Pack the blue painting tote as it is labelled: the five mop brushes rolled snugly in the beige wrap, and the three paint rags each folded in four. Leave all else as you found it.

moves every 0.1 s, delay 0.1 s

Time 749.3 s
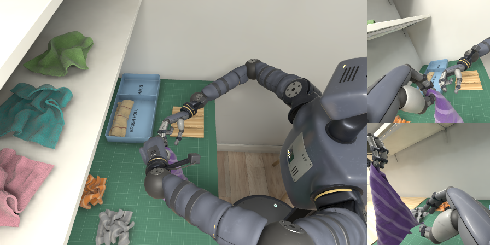C552 R484713399488548413407463492030t515524624i524569625m507569625r490540566l478540559e578693486 L481676365516588544543534416000t515459623i523446625m506445624r490457556l478458551e537613275

R499504491t500499500i500501500m500501500
R499505492
R499505492
R499504492
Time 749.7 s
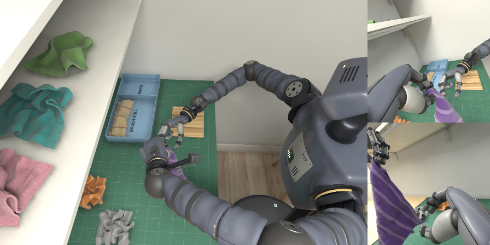C552 R483715395488548413407463492031t515524624i524570625m507570626r490540566l478540559e575695485 L481676365516588544543534416000t515459623i523446625m506445624r490457556l478458551e537613275

R499504492
R499503495
hold
R500500500
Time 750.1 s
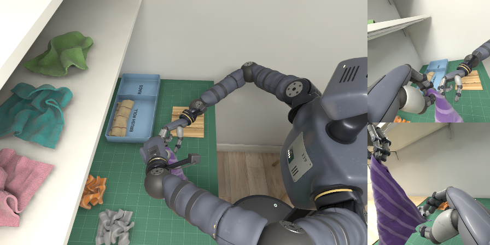C552 R483716392488548413407463492032t515524624i524570625m507570626r490540566l478540559e574696484 L481676365516588544543534416000t515459623i523446625m506445624r490457556l478458551e537613275

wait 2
R499502497
R498504494m500499500
R497504493i500499500
R497504494i499500500
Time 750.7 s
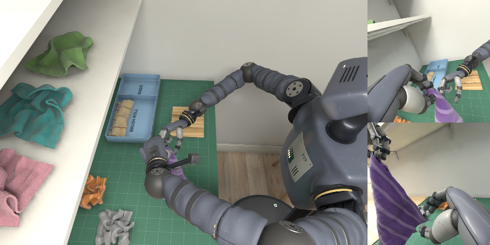C552 R482717391488548413407463493031t515524624i524570625m507570626r490540566l478540559e572696483 L481676365516588544543534416000t515459623i523446625m506445624r490457556l478458551e537613275

R497504494t501505500i500498500m500498499r500500499l501500500
R498504494t501499500i500501500m500499500r500500501l501500501
R499502496t501503500i500498500m500498500r500500499l501500500
Rt500498500i500500501m500501500r500500501
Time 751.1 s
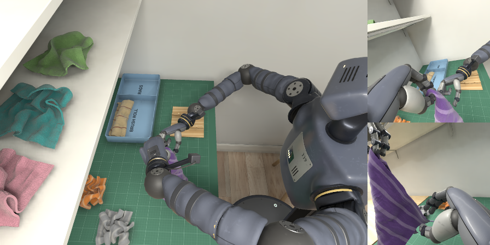C552 R481719388488548413408463492028t515526624i524569625m507568625r490540565l479540559e570697482 L481676365516588544543534416000t515459623i523446625m506445624r490457556l478458551e537613275

Ri500499500
R500500500
Rt500502500i500498499m500498500
Rt500504500i500497500r500500499
Rt500502500i500498500r500499500
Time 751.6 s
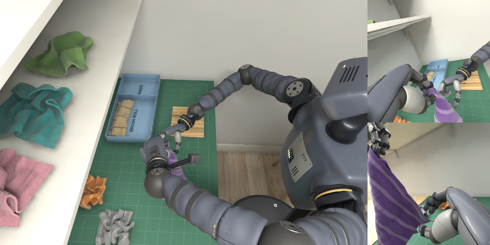C552 R481719388488548413407463493028t515525624i524568625m507568625r490540566l479540559e570697481 L481676365516588544543534416000t515459623i523446625m506445624r490457556l478458551e537613275

Rt500502500r500500499
Ri500498500m500497500r500500501l500500501
Rt500502500i500499500m500499500r500501500l500499500
Rt500506499i500496499m500497499r500500498l500500499
Rt500501500i500499500m500499500r500500499l500499500
Rt500504499i500498499m500497499r500500499l500500499
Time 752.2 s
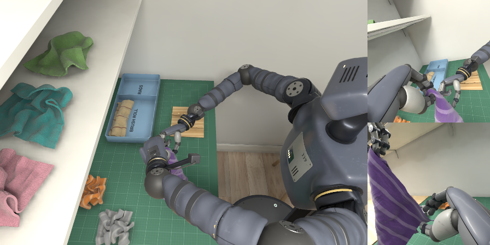C552 R481719388488548413407463493019t515530624i524564625m507565625r490540565l479539559e570697481 L481676365516588544543534416000t515459623i523446625m506445624r490457556l478458551e537613275

Rt500498501i500502501m500501501r500500501l500500501
Rt500503500i500499500m500499500l500501500
Rt499500501i500499501m500498501l500500501
Rt500502500i500499500m500498500
Rt500506498i500497499m500496499r500500498l500500499
Rt500502500i500499500m500499500r499500500l501500500
Rt500505499i500497499m500498499r500500499l501500499
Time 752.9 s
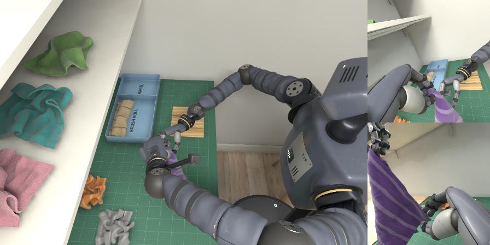C552 R481719388488548413407463493014t515533624i524563625m507562625r490540566l478539559e570697481 L481676365516588544543534416000t515459623i523446625m506445624r490457556l478458551e537613275

Rt500497501i500501501m500501501r500500501l500500501
Rt500502500i500499500m500498500l500500499
Rt500498501i500499501m500499501r500500501l500500501
Rt500501500i500499500m500499500
Rt500506499i499497499m500497499r500500498l500500499
Rt500501500i500499500m500499500r500500501l501500500
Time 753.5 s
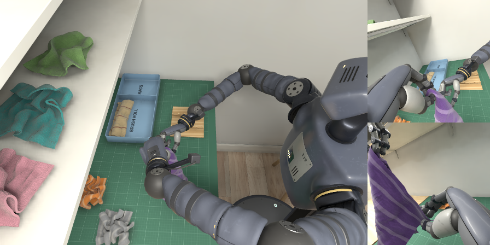C552 R481719388488548413407463493010t515535624i524560625m507560625r490540566l479539560e570697481 L481676365516588544543534416000t515459623i523446625m506445624r490457556l478458551e537613275

Rt500503499i500497499m500498499r500500499l500500499
Rt500498501i501499501m500499501r500500501l500500501
Rt500501500i500499500m500499500
Rt500505499i499499499m500498499r500500499l500500499
Rt501511497i499495498m499495498r500500497l501500497
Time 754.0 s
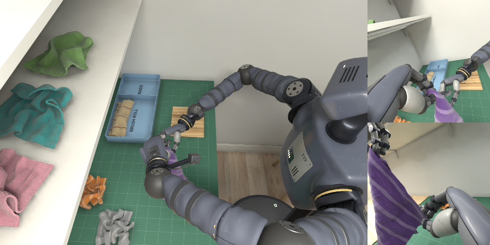C552 R481719388488548413407463493005t515537624i524558625m507557625r490540566l478539559e570697481 L481676365516588544543534416000t515459623i523446625m506445624r490457556l478458551e537613275

hold
Rr500500497l501501497
Rm500497499r500500497
Rm500496499l501501498
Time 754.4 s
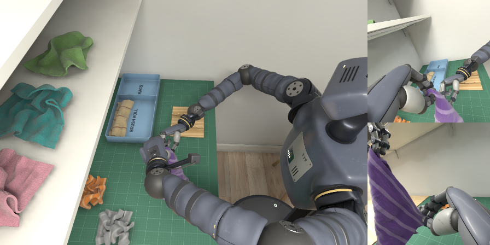C552 R481719388488548413407463493000t516542623i523556624m506555624r490540563l479539556e570697481 L481676365516588544543534416000t515459623i523446625m506445624r490457556l478458551e537613275

Rt500506498r500500497l500500498
Ri499496499l500500498
Rt500507497r500501497l500500498
Rl500501498
hold
Rr499501499
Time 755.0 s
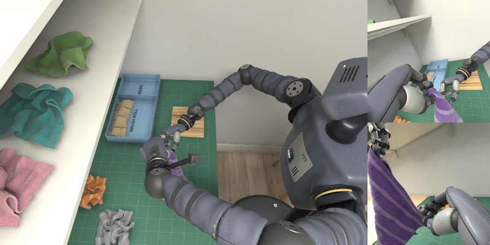C552 R481719388488548413407463493000t516542623i523555625m506554625r490541558l479540553e570697481 L481676365516588544543534416000t515459623i523446625m506445624r490457556l478458551e537613275

Rr499501499l500501499
hold
Rr500501499
Rr500501499
Rr500502499
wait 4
Re504509497
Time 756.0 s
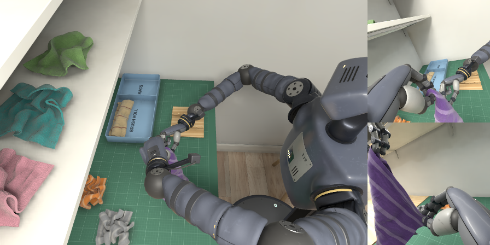C552 R481719388488548413407463493000t516542623i523555625m506554625r490543556l478542551e570697481 L481676365516588544543534416000t515459623i523446625m506445624r490457556l478458551e537613275

Re506515495
Re506515495
Re506515494
Re507518492
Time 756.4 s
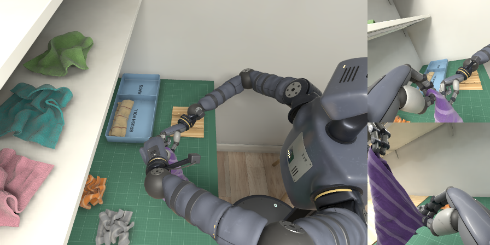C552 R481719388488548413407463492000t516542623i523555625m506554625r490543556l478542551e572702480 L481676365516588544543534416000t515459623i523446625m506445624r490457556l478458551e537613275

Re508521490
R501500501501501500500e507513494 L499501500500499500500
R504497503503504499500e504492507 L499503500499497500500
R507495506505506499500e504483513 L499505499499496500500
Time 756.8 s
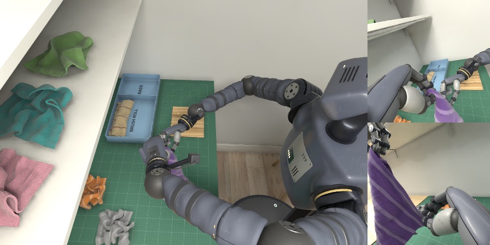C552 R481719388487549414407463493000t516542623i523555625m506554625r490543556l478542551e575709477 L481677365515589544544534417000t515459623i523446625m506445624r490457556l478458551e537613275

R509493507507508499500 L498505499499495501500
R509493507508509498500 L498506499499494501500
R508493508508510498500 L498507499499494501500
R508493509508510498500 L497507499499494501500
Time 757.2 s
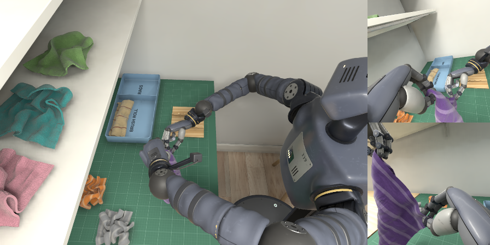C552 R484717392478558422406466501000t516542623i523555625m506554625r490543556l478542551e579707479 L480680364511589543550533420000t515459623i523446625m506445624r490457556l478458551e537612275

R509493508508510498500 L497507500498493501500
R509493508509509498500 L498508500498493501500
R509493508509509498500 L498507499498494501500
R509493508508509498500 L497507499499494501500
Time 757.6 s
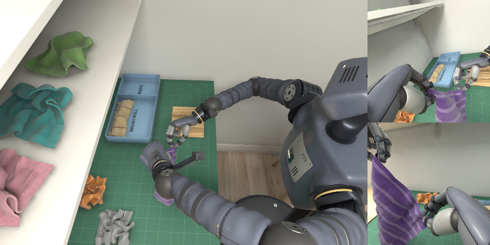C552 R488714396469568434406468510000t516542623i523555625m506554625r490543556l478542551e583712478 L479683364505591542557532424000t515459623i523446625m506445624r490457556l478458551e538612274

R508493507508510498500 L497507499499494501500
R508493507509510498500 L498508499498494500500
R508491506509510497500 L497509500498493500500
R508490505509511496500 L498511502498493501500
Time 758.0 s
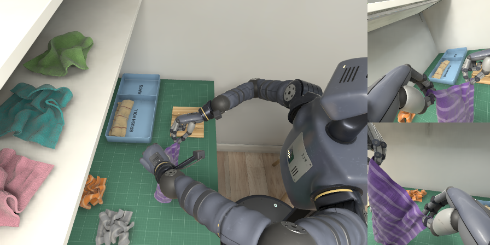C552 R491711400463577448407469521000t516542623i523555625m506554625r490543556l478542551e583713476 L477686363501592540564530429000t515459623i523446625m506445624r490457556l478458551e537612275

R508490504510512495500 L498512503498493500500
R508489504510512494500 L498512502498492500500
R508489504510512494500 L498513502498492500500
R508489504510512494500 L499513502497493500500
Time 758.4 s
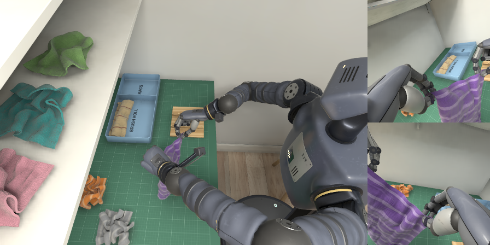C552 R495707403461585466410472533000t516542623i523555625m506554625r490543556l478542551e573714472 L476692364496593537571529436000t515459623i523446625m506445624r490457556l478458551e536613276

R508489504510512494500 L498512502497493500500
R508489504510512494500e465490482 L498512502498492501500
R506491501508510495500e468480491 L499510502498494501500
R504494501506508496500e475468504 L499508501499495500500
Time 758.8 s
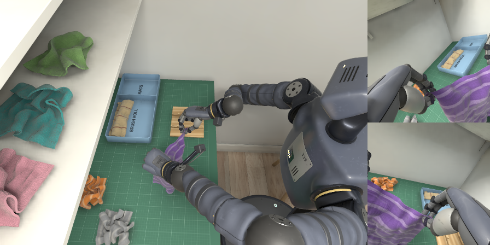C552 R498702405464592485415474545000t516542623i523555625m506554625r490543556l478542551e559712465 L475697365492594534578527443000t515459623i523446625m506445624r490457556l478458551e534615278

R504494499505505497500e477451515 L499506501499496500500
R504494500505504497500e478432521 L500506501499497500500
R503496505504505497500e486439518 L500504501499498500500
R501498505501504498500e496470510
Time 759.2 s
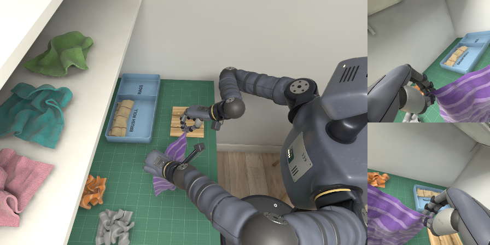C552 R500700405466594495418473550000t516542623i523555625m506554625r490543556l478542551e548691469 L474700366490594531581526447000t515459623i523446625m506445624r490457556l478458551e532616280

Re499492501
L500500500
R500500500
hold
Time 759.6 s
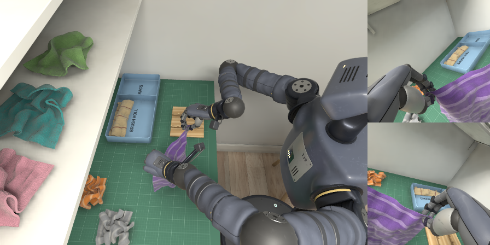C552 R500700406468595496419474552000t516542623i523555625m506554625r490543556l478542551e547683472 L474700366490595531581526447000t515459623i523446625m506445624r490457556l478458551e532616280

hold
hold
hold
hold
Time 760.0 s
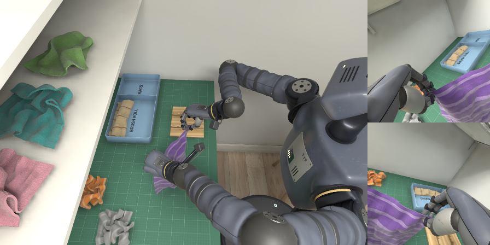C552 R500700406468595496419474552000t516542623i523555625m506554625r490543556l478542551e547684472 L474700366490594531581526447000t515459623i523446625m506445624r490457556l478458551e532617280

hold
hold
hold
hold
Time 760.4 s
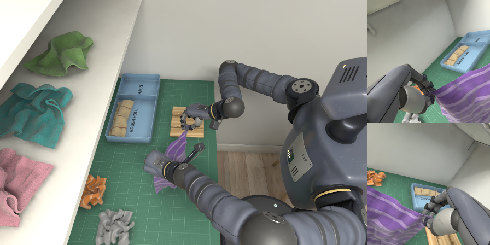C552 R500700406468595496419474552000t516542623i523555625m506554625r490543556l478542551e547684472 L474700366490594531581526447000t515459623i523446625m506445624r490457556l478458551e532617280

hold
hold
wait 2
R499503500500497499500 L503503497500497499500
R498507499499494498500 L506506493499494498500e502497500
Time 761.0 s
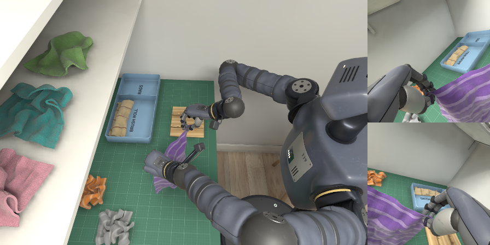C552 R500700406468595496419474552000t516542623i523555625m506554625r490543556l478542551e547684472 L474700366490594531581526447000t515459623i523446625m506445624r490457556l478458551e532617280

R497508499499493498500 L508508492499493498500
R497507499499493499500 L508507493499493498500
R497507499499493498500 L507508492499493498500e499503496
R497508499499493498500 L507508492499493498500e499505494
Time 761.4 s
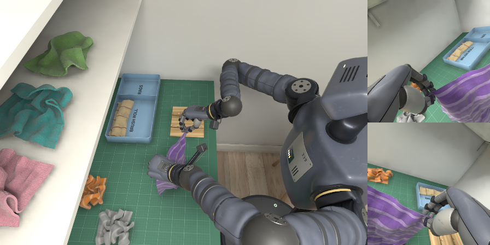C552 R499703406471595492413477544000t516542623i523555625m506554625r490543556l478542551e551684475 L477703363490595529586523455000t515459623i523446625m506445624r490457556l478458551e532616279

R497508499499493498500 L507508493499493498500e498506494
R497508499499493498500 L507508493498493498500e498505495
R497507499499493498500 L508508492498493498500e498506495
R496508499499494498500 L506508493499494498500e498507495
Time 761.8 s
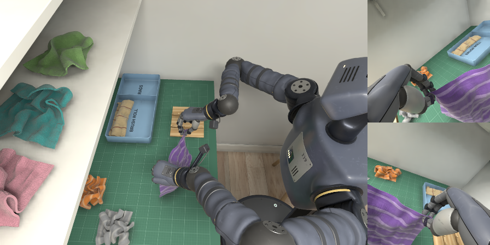C552 R498707405475596488408480535000t516542623i523555625m506554625r490543556l478542551e555684478 L480707359490596526591520465000t515459623i523446625m506445624r490457556l478458551e531619277

R494508500498496498500 L500508497499496497500e496506500
R491507502498499497500 L493508501499498496500e494505505
R489507504499500496500 L489508504499500496500e494504508
R489508504499500496500 L488507504499501496500e494505510
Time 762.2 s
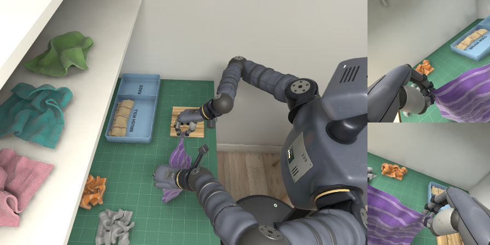C552 R495710405479597485406485530000t516542623i523555625m506554625r490543556l478542551e557685479 L480710357492597524594515470000t515459623i523446625m506445624r490457556l478458551e530621276

R489507503499500497500 L489507503499500496500e495504508
R489507502499500497500 L489507503499500497500e494506508
R488509503499500497500 L488509504499500498500e492511506
R486511505499500498500 L486510505e490516503
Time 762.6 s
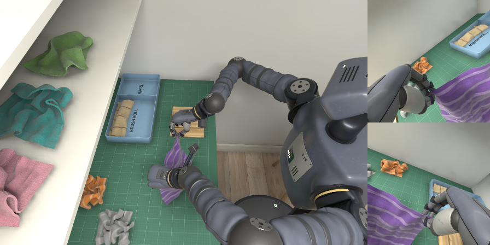C552 R490713407485597483405490530000t516542623i523555625m506554625r490543556l478542551e557685479 L476714359498597523595509470000t515459623i523446625m506445624r490457556l478458551e527623280

R486512505 L486511505500500499500e490519501
R486511504500500499500 L486512504499500498500e490521501
R486511504500500498500 L486511504e491521501
R486511505499500498500 L485511504500500499500e491521501
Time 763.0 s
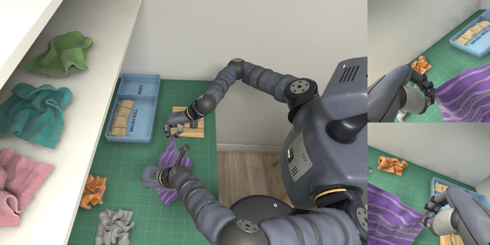C552 R484718409488598482405493530000t516542623i523555625m506554625r490543556l478542551e556687478 L470718361500598521595506469000t515459623i523446625m506445624r490457556l478458551e523631281

R486511505 L485511504500500498500e491523501
R486511504499500499500 L486511505e492522502
R486512504 L486512504500500499500e493522503
R485512505500500499500 L485512504500500499500e493518508
